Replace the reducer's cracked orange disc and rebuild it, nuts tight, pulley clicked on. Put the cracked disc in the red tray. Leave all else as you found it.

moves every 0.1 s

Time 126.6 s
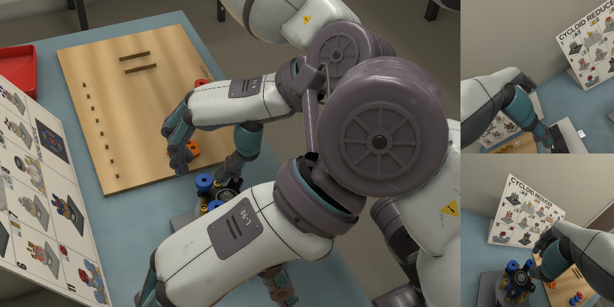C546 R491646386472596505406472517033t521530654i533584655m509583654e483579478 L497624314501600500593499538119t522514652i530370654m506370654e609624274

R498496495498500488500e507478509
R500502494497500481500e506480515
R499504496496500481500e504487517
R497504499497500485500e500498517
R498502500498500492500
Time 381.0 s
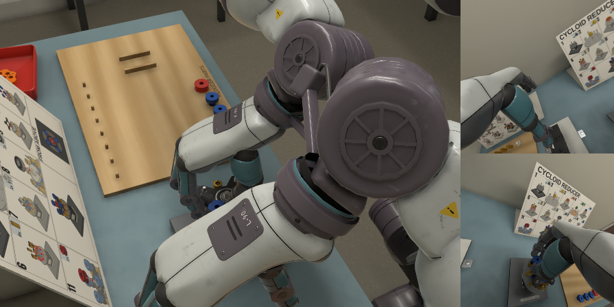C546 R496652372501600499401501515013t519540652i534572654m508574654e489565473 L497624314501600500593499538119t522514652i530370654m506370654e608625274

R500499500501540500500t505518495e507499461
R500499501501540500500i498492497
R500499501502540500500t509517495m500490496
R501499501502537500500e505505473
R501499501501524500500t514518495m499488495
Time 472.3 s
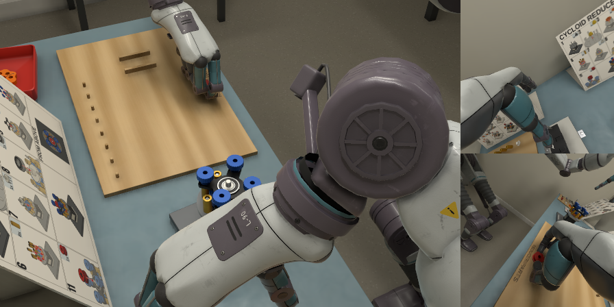C546 R486683468503600495549494413009t524536633i527577635m508555583e527613584 L497624314501600500593500538119t522514652i530370654m506370654e609625274

R500496500
R500490499
R500480499m500501498
R500471495
R502467479e487491490
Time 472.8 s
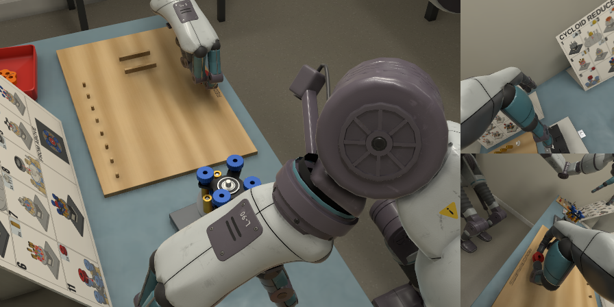C546 R486675467503600495548494413010t524536633i527577635m509555579e527612584 L497624314501600500593499538119t522514652i530370654m506370654e609625274

R506469460e475487481
R508472448
R508474444500499500500
R508475444
R509475444e465483461
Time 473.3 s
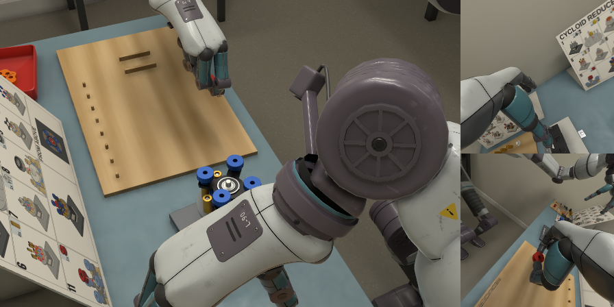C546 R490660442503600496549495413010t524536633i527577635m509556579e511606570 L497624314501600500593499538119t522514652i530370654m506370654e608625274

R509475444e467480459
R509476443e469481457
R509482442e470485454
R509487441e471485449
R509493439e472489446
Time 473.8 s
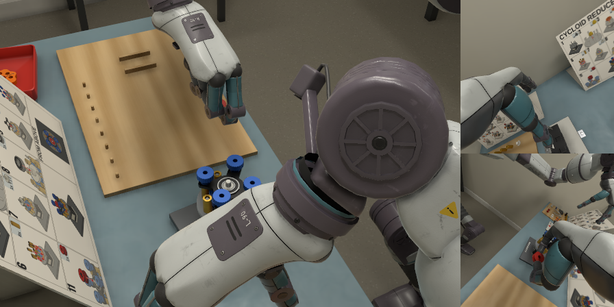C546 R495650412504600496550495413010t524536633i527577635m509556579e494596546 L497624314501600500593499538119t522514652i530370654m506370654e608625274

R509497439e475491445
R508501443e479493448
R507503450e484494454
R504508467499500501500
R502514484
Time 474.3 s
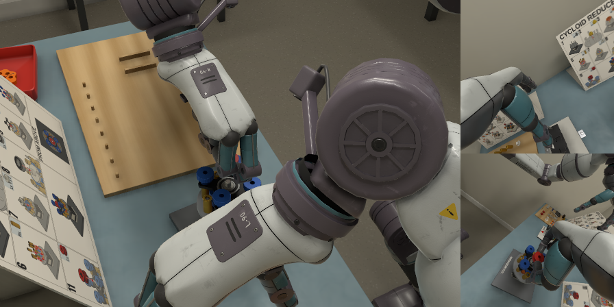C546 R499650385503600496550495413010t524536633i527577635m509556579e484593521 L497624314501600500593499538119t522514652i530370654m506370654e608625274

R500510496
R500504500
hold
hold
R499505500501500501500
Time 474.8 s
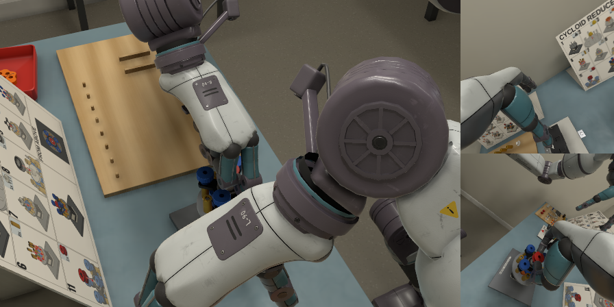C546 R499653384503600495550494413010t524536633i527577635m509556579e484594520 L497624314501600500593500538119t522514652i530370654m506370654e608625274

R499508500502501501500
R499507500502501501500
hold
hold
hold
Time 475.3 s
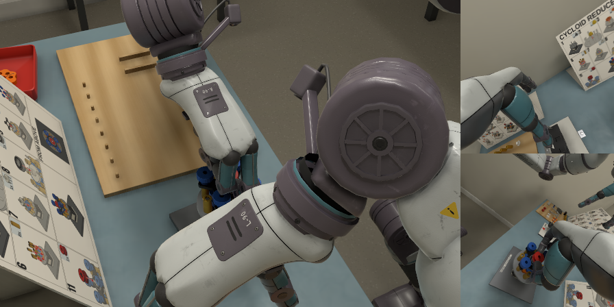C546 R499655384501600497549497413010t524536633i527577635m509556579e484594519 L497624314501600500593500538119t522514652i530370654m506370654e609625274

R500502500
R500503500
R500504500500501500500
R500504500
hold
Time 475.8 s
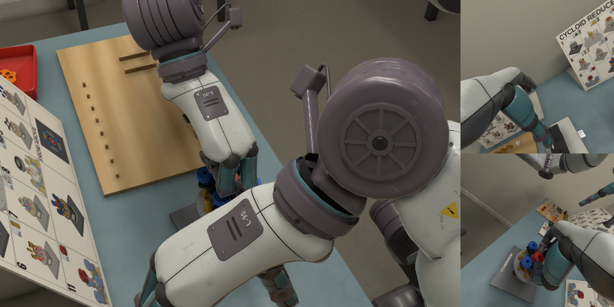C546 R499656384501600497548497412010t524536633i527577635m509556579e484594519 L497624314501600500593500538119t522514652i530370654m506370654e608625274

R500501500
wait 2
Rt500502499i500497499
Rt501500500i500499500
Rt500499500i500501500
hold
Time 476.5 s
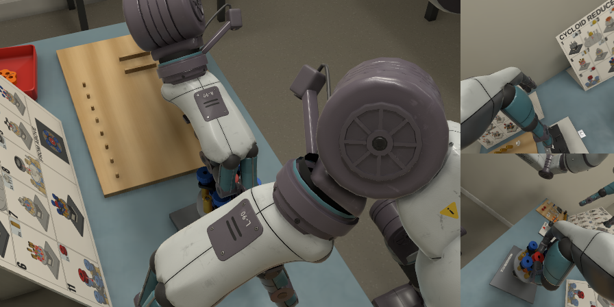C546 R499657384501600497548497412011t525535633i526578636m509556579e484594519 L497624314501600500593500538119t522514652i530370654m506370654e609625274

Rt499499500i500501500
Rt500498500
Rt500494500i500505499m500500501
Rt500492501i499509499m500499506
Rt500495500i499507500m500498509
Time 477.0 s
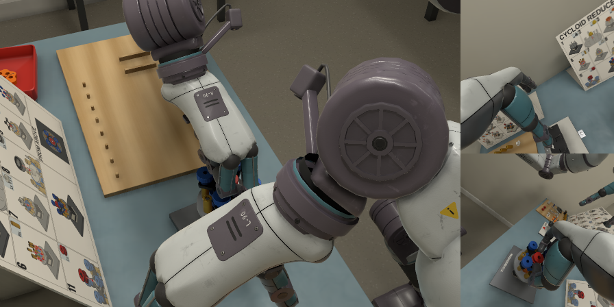C546 R499657384501600497548497412020t524529633i526584635m508555580e484594519 L497624314501600500593500538119t522514652i530370654m506370654e609625274

Rt500500499i499503500m500498509
Rt500503499m500500507
Rt500502500m500501505
hold
hold
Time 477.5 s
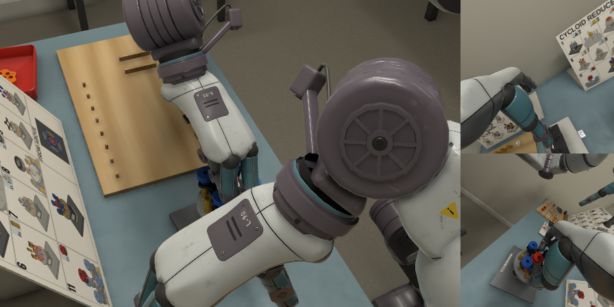C546 R499657384501600497548497412021t524529633i525587635m508554592e484594519 L497624314501600500593500538119t522514652i530370654m506370654e609625274

R500499500m500500501
R500498500
R500497500
R500497500
R500497500
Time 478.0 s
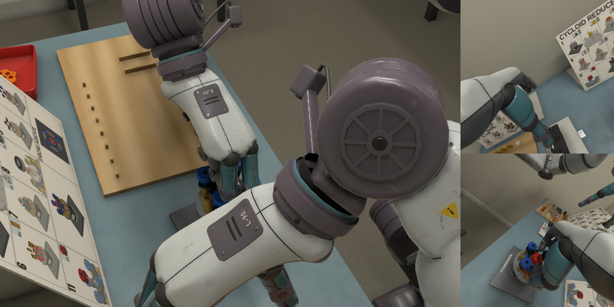C546 R499656384501600497548497412021t524529633i525587635m508554593e484594519 L497624314501600500593500538119t522514652i530370654m506370654e609625274

R500497500
R500497500e501496501
R500498500e501495501
R500498500
R500497500t500502500i500499500
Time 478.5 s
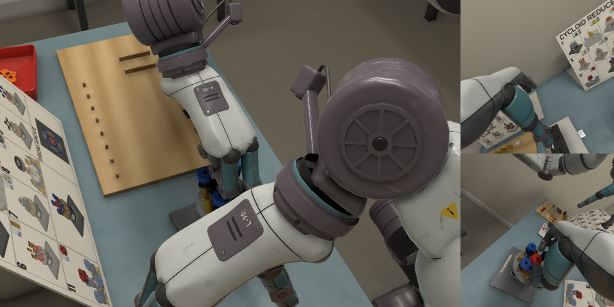C546 R499654384501600497548497412021t524529633i525587635m508554593e484593519 L497624314501600500593500538119t522514652i530370654m506370654e608625274

R500496499t500505500i500495500
R501497500499499499500t500508500i501492500
R501498500t500510500i501490500
R500499500t500499500i500500499
R500501499t500500499i500499499m500500497
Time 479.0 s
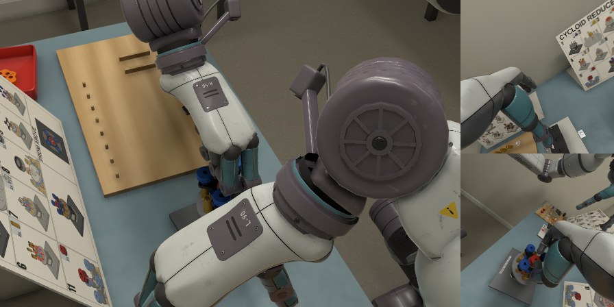C546 R499653384502600496549496413010t524537633i526579634m508554593e484593519 L497624314501600500593500538119t522514652i530370654m506370654e608625274

R500504499t500496500i500498501m500500501
R500505500t500502500m500500501
R500505500t500504501i500496501
R501505500t500504500
R501507500
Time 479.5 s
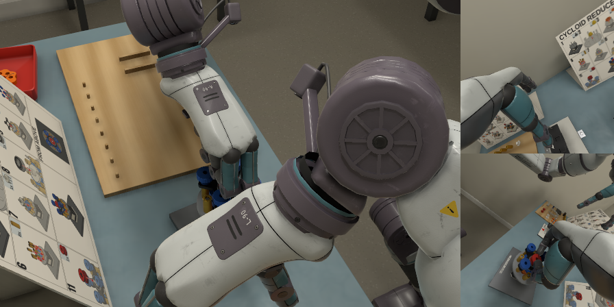C546 R499654384502600496549496413005t524539632i526576636m509554593e484594519 L497624314501600500593500538119t522514652i530370654m506370654e608625274

R500509500t500502501
R500511500t501502501
Rt501498501i501498499
Rt501500501i501496498m500500498
R500504499m500499496
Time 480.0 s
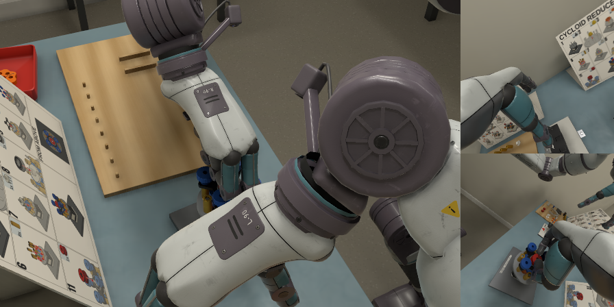C546 R499655384502600496549496413004t523540630i527575635m509554592e484594519 L497624314501600500593500538119t522514652i530370654m506370654e608625274

R500499500
R500496500m500500496e500497500
R500492500t501502501i500496499m500500496e501495499
R500490499e501494499
R500490500t501502500i501494497m500501497
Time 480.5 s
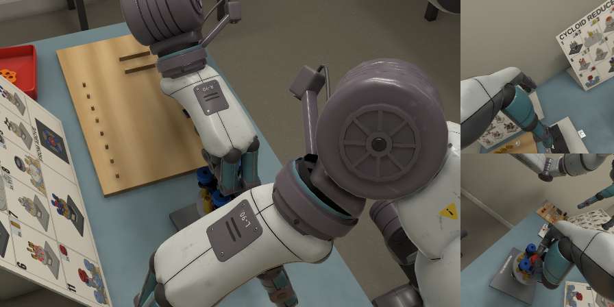C546 R499654384502600497549496413002t524541632i527573637m509554586e484593519 L497624314501600500593499538119t522514652i530370654m506370654e609625274

Rt500500501i500501498m500501507
R500495500
hold
hold
hold
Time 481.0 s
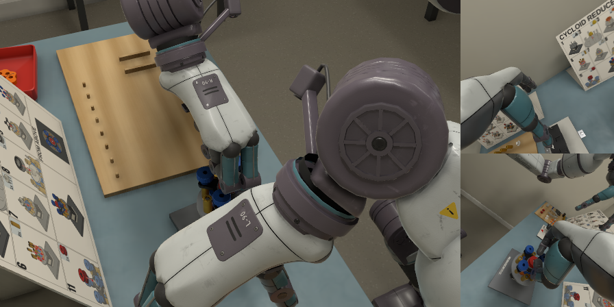C546 R499652384502600497549496413003t524541633i527575635m509554593e484592519 L497624314501600500593499538119t522514652i530370654m506370654e608625274

R500491501t500498500i500502500
R499481503500501500500t500495500i500505500
R497474511500504500500t500491501i499508500
R496473522501507501500t500489502i499510500e511485524
R493470536502510501500t500489502i499511500e518480539
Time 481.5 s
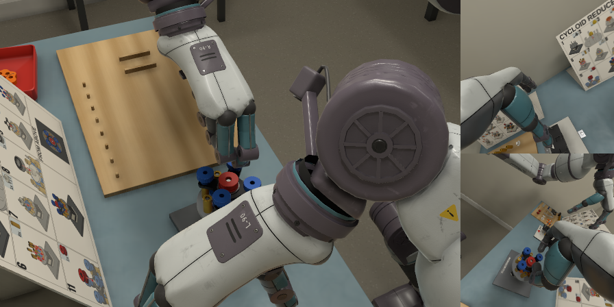C546 R498641390501600497543497410018t524531634i526585635m509555593e486588525 L497624314501600500593499538119t522514652i530370654m506370654e609625274

R490467545502513501500t499490501i498510501e523482546
R489467547502514500500e525486547
R491470543502513500500e524491543
R493476531502510500500t500499500e519492531
R495485520502507500500
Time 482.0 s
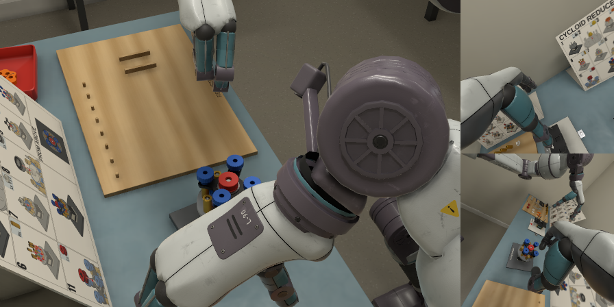C546 R493626411500600499522499402030t523523635i524593636m509555593e498582547 L497624314501600500593500538119t522514652i530370654m506370654e609625274

R497493509
R499498503
hold
R500500500500500500500
hold
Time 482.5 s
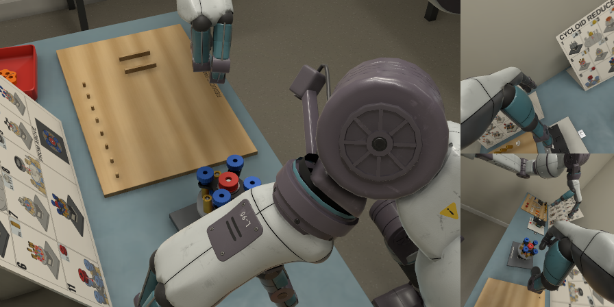C546 R493625413500600500520500402030t524523635i524593636m509555593e500581549 L497624314501600500593499538119t522514652i530370654m506370654e608625274

hold
hold
hold
hold
hold
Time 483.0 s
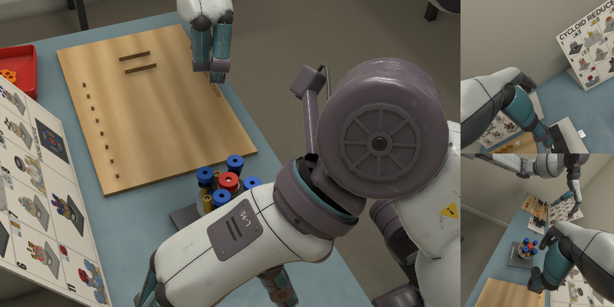C546 R493625413500600500520500402030t524523635i524593636m509555593e500581549 L497624314501600500593500538119t522514652i530370654m506370654e608625274

hold
hold
hold
hold
hold
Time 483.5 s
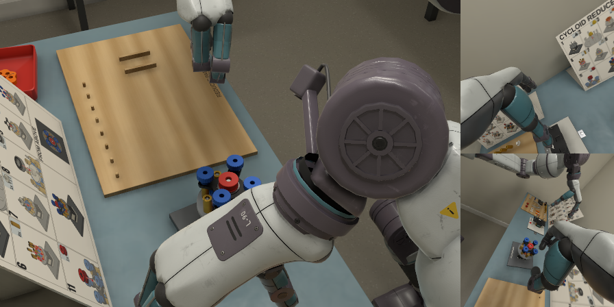C546 R493625413500600500520500402030t524523635i524593636m509555593e500581549 L497624314501600500593500538119t522514652i530370654m506370654e608625274

done
